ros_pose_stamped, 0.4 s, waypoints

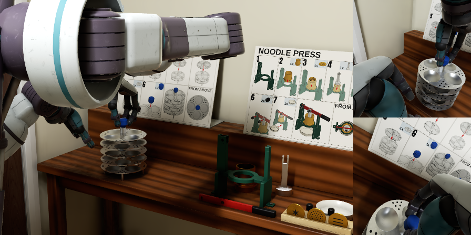R 731 34 194, -1 3 -100, 92 -40 -2, 22, tips 21 36 153, 34 78 154, 9 80 154. L 554 78 170, 33 -46 -82, -81 -59 0, 18, tips 21 -31 153, 23 -85 155, 9 -54 92. Base. Camera -841 -627 625, 93 28 -24, 29 -96 1
right_pose: {position: {x: 0.7306, y: 0.0344, z: 0.1941}, orientation: {x: -0.835, y: -0.550, z: -0.004, w: 0.013}}
right_gripper: {position: 0.0223}
right_thumb: {thumb_x: 0.0210, thumb_y: 0.0363, thumb_z: 0.1526}
right_index: {index_x: 0.0335, index_y: 0.0783, index_z: 0.1545}
right_middle: {middle_x: 0.0091, middle_y: 0.0797, middle_z: 0.1542}
left_pose: {position: {x: 0.5539, y: 0.0783, z: 0.1697}, orientation: {x: 0.851, y: -0.432, z: 0.265, w: 0.136}}
left_gripper: {position: 0.0182}
left_thumb: {thumb_x: 0.0213, thumb_y: -0.0310, thumb_z: 0.1532}
left_index: {index_x: 0.0225, index_y: -0.0854, index_z: 0.1551}
left_middle: {middle_x: 0.0088, middle_y: -0.0539, middle_z: 0.0925}
base: {forward: 0.0000, left: 0.0000, turn_left: 0.000}

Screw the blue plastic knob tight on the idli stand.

right_pose: {position: {x: 0.7302, y: 0.0355, z: 0.1920}, orientation: {x: -0.898, y: -0.440, z: 0.002, w: 0.005}}
right_gripper: {position: 0.0219}
right_thumb: {thumb_x: 0.0208, thumb_y: 0.0352, thumb_z: 0.1525}
right_index: {index_x: 0.0334, index_y: 0.0793, index_z: 0.1545}
right_middle: {middle_x: 0.0096, middle_y: 0.0797, middle_z: 0.1543}
left_pose: {position: {x: 0.5539, y: 0.0786, z: 0.1695}, orientation: {x: 0.851, y: -0.432, z: 0.265, w: 0.137}}
left_gripper: {position: 0.0179}
left_thumb: {thumb_x: 0.0212, thumb_y: -0.0309, thumb_z: 0.1534}
left_index: {index_x: 0.0230, index_y: -0.0857, index_z: 0.1545}
left_middle: {middle_x: 0.0088, middle_y: -0.0538, middle_z: 0.0926}
base: {forward: 0.0001, left: 0.0002, turn_left: 0.000}
